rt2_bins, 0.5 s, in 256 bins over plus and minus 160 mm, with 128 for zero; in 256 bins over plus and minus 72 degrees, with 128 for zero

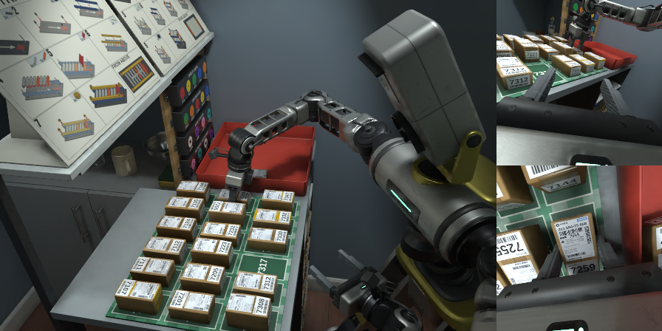R 393 -408 26, 16 -7 -98, -43 -90 -1, 53. L 244 -36 79, 33 -94 0, -94 -33 0, 76. Base. Camera 546 568 783, -17 -82 -54, -97 23 -5

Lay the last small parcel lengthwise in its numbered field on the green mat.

0 128 128 140 128 128 128 92 128 128 128 128 128 128 79 128 128 128
